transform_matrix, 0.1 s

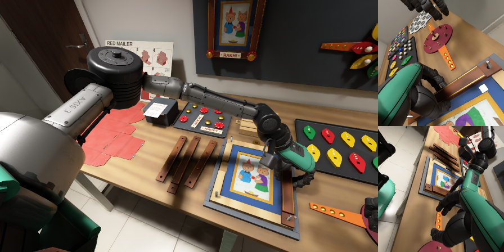R 386 -212 120, 0 0 -100, 17 99 0, 35, tips 15 22 124, 24 72 125, 7 72 125, -10 40 66, -21 39 60. L 475 -54 36, 2 -1 -100, -15 99 -1, 25, tips 15 -26 124, 24 -66 126, 6 -65 126, -10 -43 56, -22 -42 50. Base. Head 30 35. Camera 140 44 481, 62 41 -67, 49 -87 -7
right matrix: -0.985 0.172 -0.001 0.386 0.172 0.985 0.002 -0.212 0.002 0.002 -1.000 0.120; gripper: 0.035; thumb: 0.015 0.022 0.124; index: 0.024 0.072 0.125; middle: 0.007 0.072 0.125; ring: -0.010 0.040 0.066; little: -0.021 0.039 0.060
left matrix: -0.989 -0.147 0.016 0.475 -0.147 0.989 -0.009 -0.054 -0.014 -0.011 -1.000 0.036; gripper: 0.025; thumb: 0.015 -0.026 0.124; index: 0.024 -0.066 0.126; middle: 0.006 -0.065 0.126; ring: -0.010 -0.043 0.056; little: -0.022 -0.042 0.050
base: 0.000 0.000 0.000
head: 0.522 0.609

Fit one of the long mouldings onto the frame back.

right thumb: 0.015 0.021 0.124; middle: 0.006 0.071 0.125
left matrix: -0.989 -0.148 0.016 0.475 -0.148 0.989 -0.008 -0.055 -0.014 -0.010 -1.000 0.046; gripper: 0.027; thumb: 0.015 -0.025 0.124; index: 0.024 -0.068 0.125; middle: 0.006 -0.067 0.126; little: -0.021 -0.041 0.051
head: 0.522 0.608
